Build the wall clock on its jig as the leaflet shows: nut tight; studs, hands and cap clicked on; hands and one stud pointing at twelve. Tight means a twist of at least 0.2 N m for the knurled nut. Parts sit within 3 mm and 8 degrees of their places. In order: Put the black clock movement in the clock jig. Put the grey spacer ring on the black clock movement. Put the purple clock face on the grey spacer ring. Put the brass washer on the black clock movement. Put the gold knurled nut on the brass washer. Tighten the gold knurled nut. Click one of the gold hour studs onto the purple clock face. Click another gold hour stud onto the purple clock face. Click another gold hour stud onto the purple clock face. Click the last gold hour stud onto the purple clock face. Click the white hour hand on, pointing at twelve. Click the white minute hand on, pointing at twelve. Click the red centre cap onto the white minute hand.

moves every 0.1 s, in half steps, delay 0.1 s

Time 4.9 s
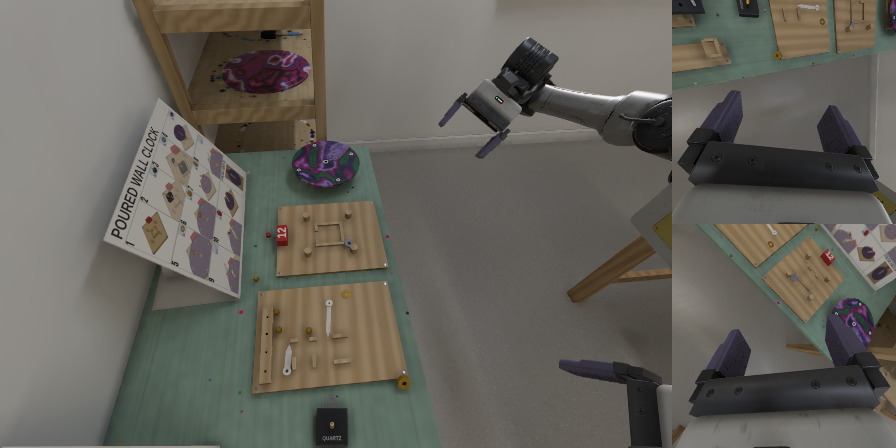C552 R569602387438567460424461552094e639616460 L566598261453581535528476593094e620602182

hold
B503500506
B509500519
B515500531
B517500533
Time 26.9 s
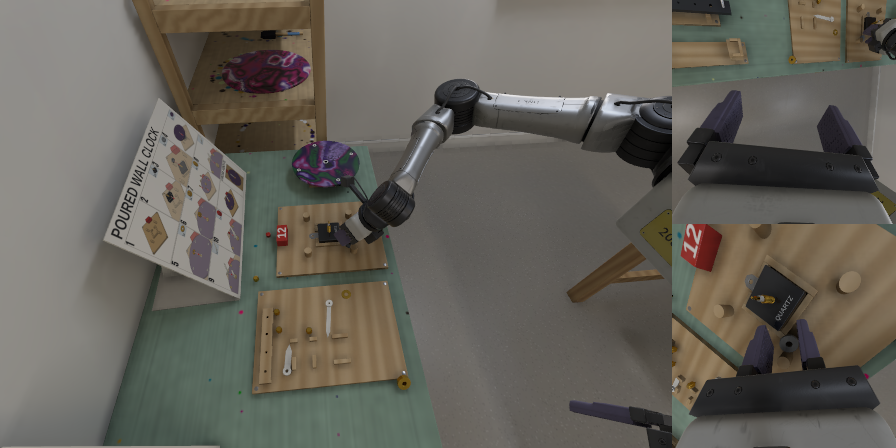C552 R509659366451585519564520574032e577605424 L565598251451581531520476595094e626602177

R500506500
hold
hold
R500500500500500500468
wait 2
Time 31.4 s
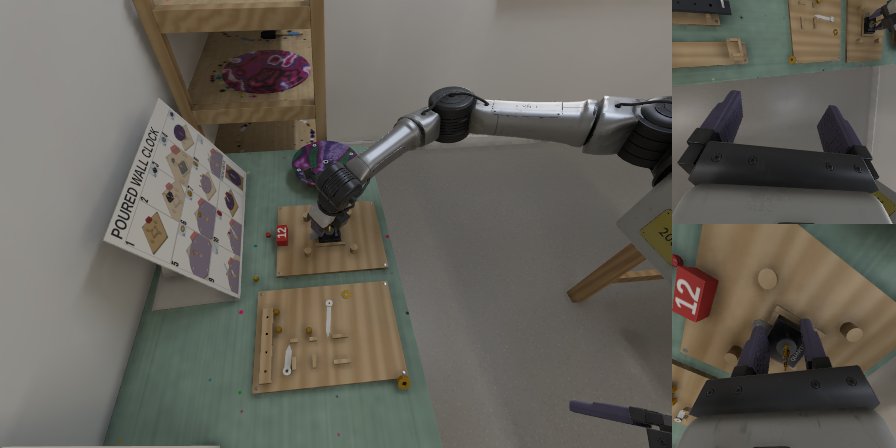C552 R496658375480596519570500572040e571603413 L565598251451581531520476595094e626602177

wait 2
R500482500
R502462501
R501444505499502502500
R502440508496502502500
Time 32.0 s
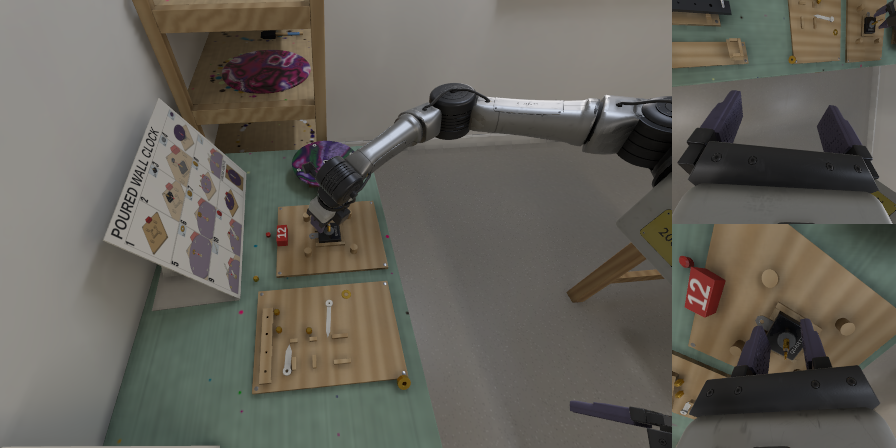C552 R496651375480596519570501571040e571600415 L565598251451581531520476595094e626602177

R501460505e504496509
Re504524500
R501502498e504542493
Re505544491
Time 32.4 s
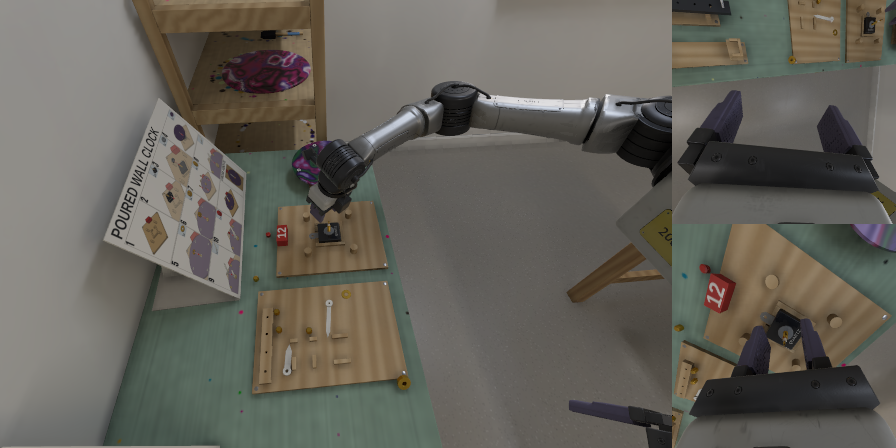C552 R497646376479596517570502571040e572603416 L565598251451581531520476595094e626602177

Re504542489
Re505542487
Re503542483
Re507540485
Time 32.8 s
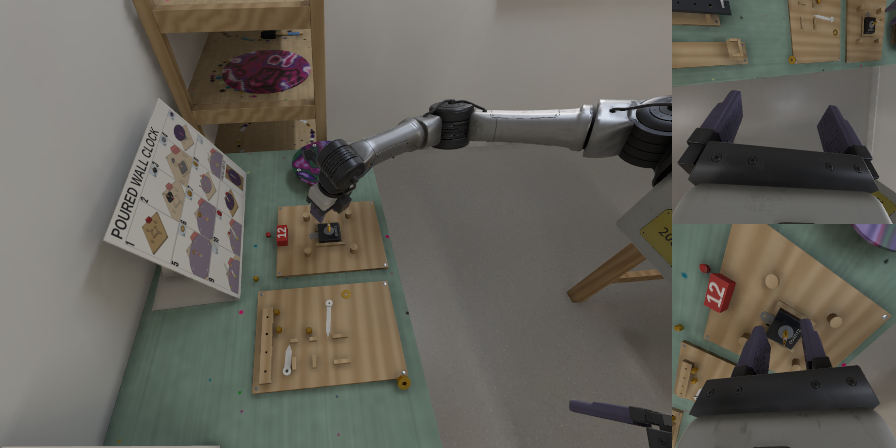C552 R497646376479596517570502571040e573613413 L565598251451581531520476595094e626602177

Re504538481
R503494507498500503503e510536492
R511480525487502511500e525524529
R520470552474504520500e547516570
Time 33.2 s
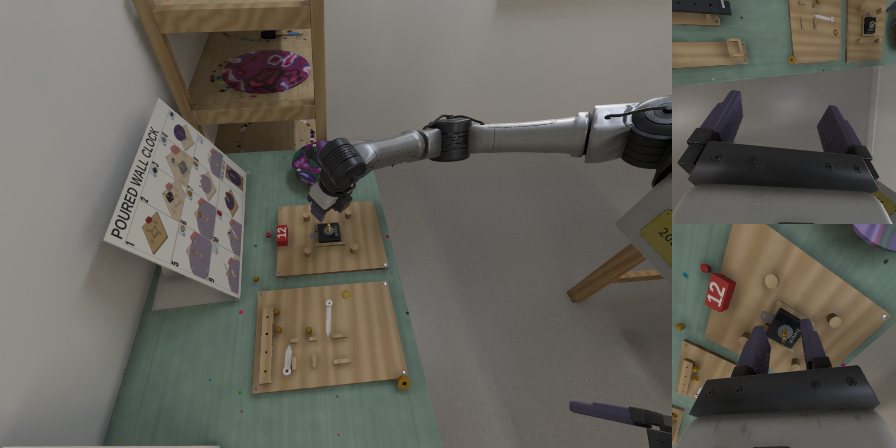C552 R498644378476596513571508570040e576620414 L565598250451581531520476595094e626602177

R533480578465504528500
R540496592458504535500
R543504596453506539500
R540504596455506540500
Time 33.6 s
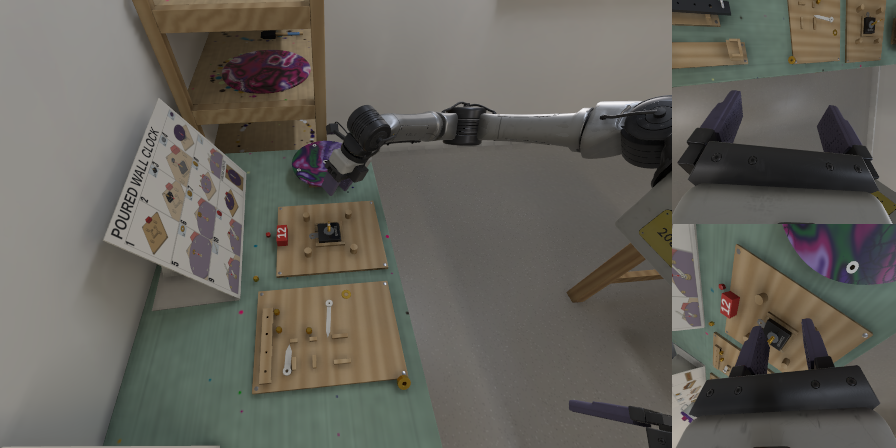C552 R505642397453587486566546559043e598624438 L565598251451581531520476595094e626602177

R537500590461504537500e625480591
R533500581465504535500e611464576
R531500572468504534500
R529500569472504532500
